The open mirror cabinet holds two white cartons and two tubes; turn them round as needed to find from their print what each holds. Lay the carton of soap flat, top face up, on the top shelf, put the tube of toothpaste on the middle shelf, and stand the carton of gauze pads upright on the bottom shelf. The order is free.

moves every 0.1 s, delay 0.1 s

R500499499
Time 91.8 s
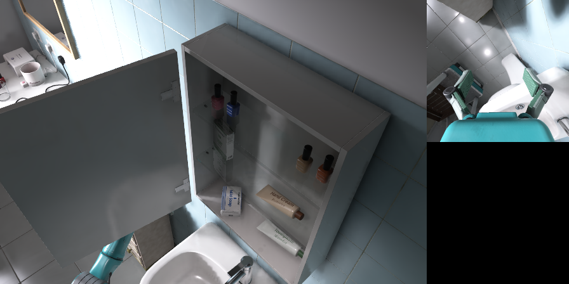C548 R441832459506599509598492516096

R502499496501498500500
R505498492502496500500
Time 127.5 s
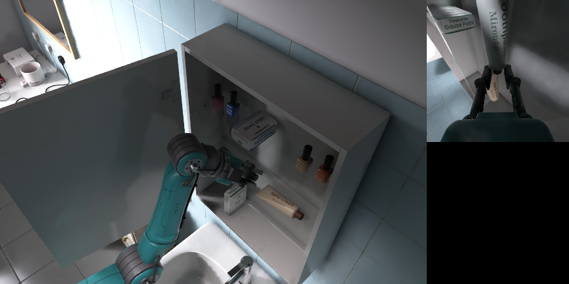C548 R524694401569568526547431555026

R480484487505500488540
R474487480506500486540
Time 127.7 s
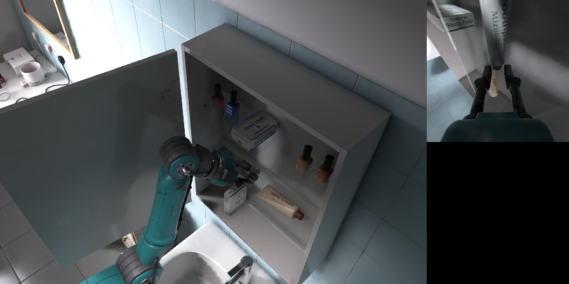C548 R522691399573562527543427553026

R470493473506500485540
R469496470505500485540
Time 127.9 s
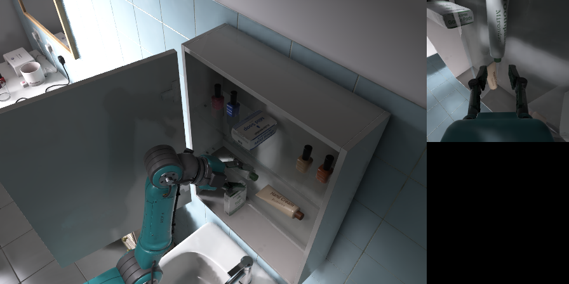C548 R516688395579553530534420550053

R469496469505500486524
R469496470505500486500
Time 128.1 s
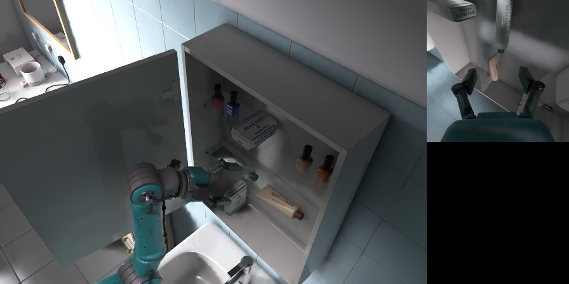C548 R509688389585542532524415546092

R471496473505501487500
R479497481504501491500
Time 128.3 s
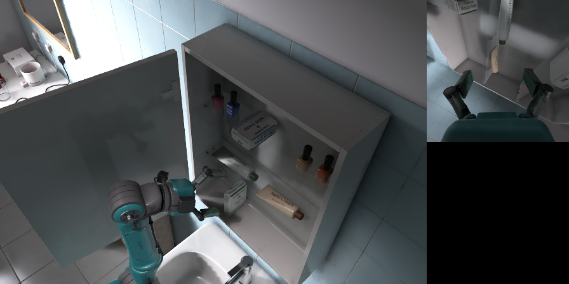C548 R502687382589531534515411543096

R487498488502500495500
R493498494501500497500
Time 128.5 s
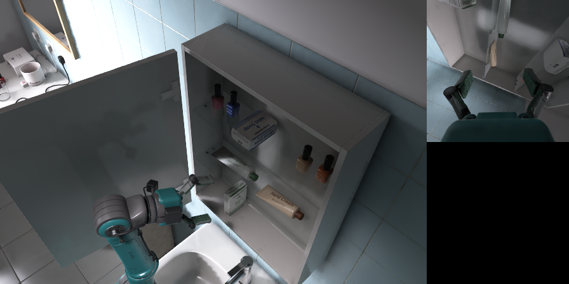C548 R497687378591523534508409540096

hold
R499499499
